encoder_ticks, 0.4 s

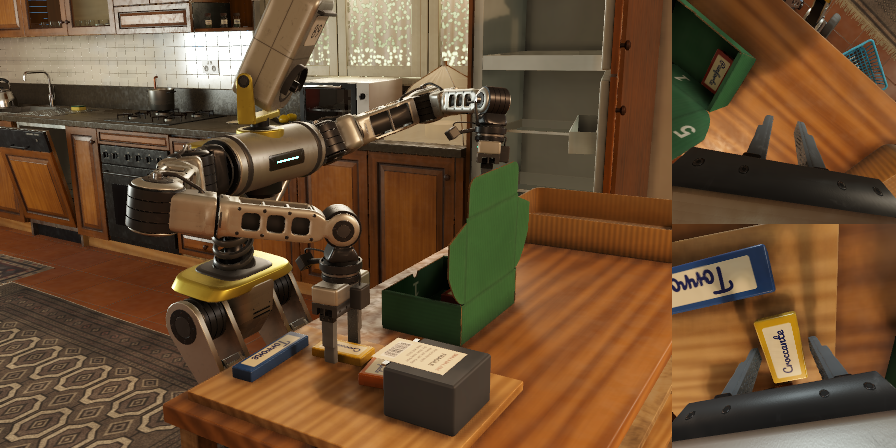R joints 95 58 -103 103 -90 81 -140, 439 -280 893, 0 0 -100, -8 100 0, 66. L joints 118 59 -107 98 -67 89 -118, 442 276 1038, 0 -17 -98, -42 89 -16, 31. Torso joints 385. Base. Camera 1086 -1204 1405, -56 79 -26, 82 57 -3
3125,2711,875,3222,1026,2966,458,66,3390,2724,828,3159,1282,3061,704,31,385,0,0,2048

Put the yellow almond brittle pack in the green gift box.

3124,2712,876,3223,1025,2965,458,61,3390,2724,828,3159,1282,3061,704,31,385,0,0,2048
